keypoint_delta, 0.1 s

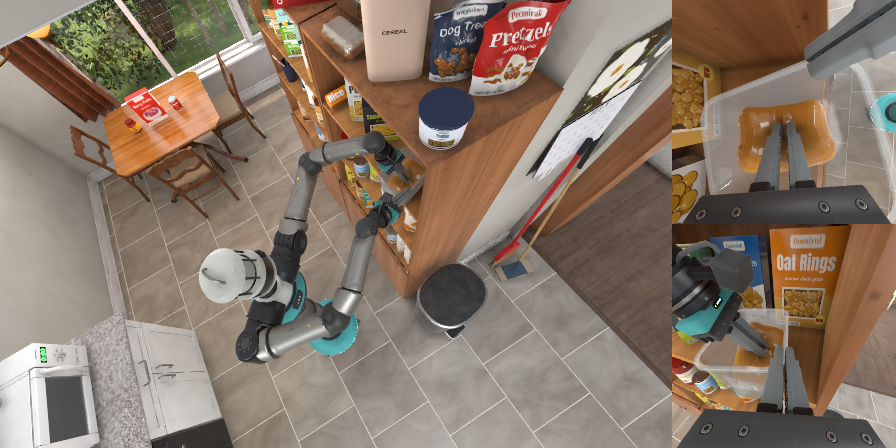R 91 916 522, 61 36 71, 73 10 -67, 2. L 100 971 608, 47 88 -7, -73 34 -60, 8. Camera 2493, -15 90 41, 99 16 0

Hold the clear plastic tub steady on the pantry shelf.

R500500500503500497496499503 L502507502499499499493502493
